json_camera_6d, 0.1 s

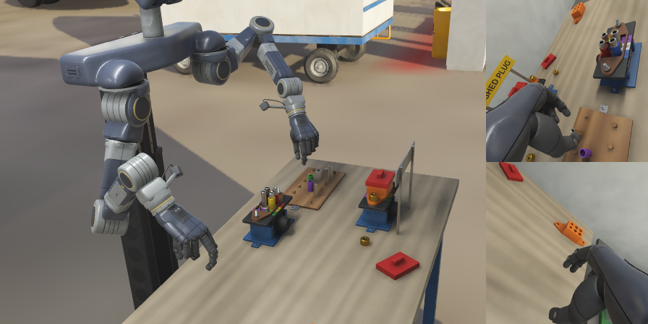R -110 221 1167, 7 91 40, 88 13 -45, 69, tips 15 5 125, 24 88 126, 6 89 126, -10 40 66, -21 39 60. L 189 -12 1664, 7 92 40, -30 -36 88, 18, tips 15 -24 124, 15 -70 126, 7 -43 74, -10 -40 66, -21 -39 59. Base. Camera 1668, -7 -91 -40
{"right": {"position": [-0.110, 0.221, 1.167], "rotation": [0.469, -0.384, 0.795, 0.881, 0.134, -0.454], "gripper": 0.069, "thumb": [0.015, 0.005, 0.125], "index": [0.024, 0.088, 0.126], "middle": [0.006, 0.089, 0.126], "ring": [-0.010, 0.040, 0.066], "little": [-0.021, 0.039, 0.060]}, "left": {"position": [0.189, -0.012, 1.664], "rotation": [-0.951, 0.184, -0.248, -0.300, -0.359, 0.884], "gripper": 0.018, "thumb": [0.015, -0.024, 0.124], "index": [0.015, -0.070, 0.126], "middle": [0.007, -0.043, 0.074], "ring": [-0.010, -0.040, 0.066], "little": [-0.021, -0.039, 0.059]}, "base": [0.000, 0.000, 0.000]}

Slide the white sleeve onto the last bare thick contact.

{"right": {"position": [-0.109, 0.221, 1.167], "rotation": [0.468, -0.384, 0.796, 0.881, 0.134, -0.454], "gripper": 0.069, "thumb": [0.015, 0.005, 0.125], "index": [0.024, 0.089, 0.126], "middle": [0.006, 0.089, 0.126], "ring": [-0.010, 0.040, 0.066], "little": [-0.022, 0.039, 0.060]}, "left": {"position": [0.215, -0.021, 1.707], "rotation": [-0.953, 0.182, -0.241, -0.293, -0.362, 0.885], "gripper": 0.018, "thumb": [0.015, -0.023, 0.125], "index": [0.015, -0.070, 0.126], "middle": [0.007, -0.043, 0.074], "ring": [-0.010, -0.040, 0.066], "little": [-0.021, -0.039, 0.060]}, "base": [0.000, 0.000, 0.000]}
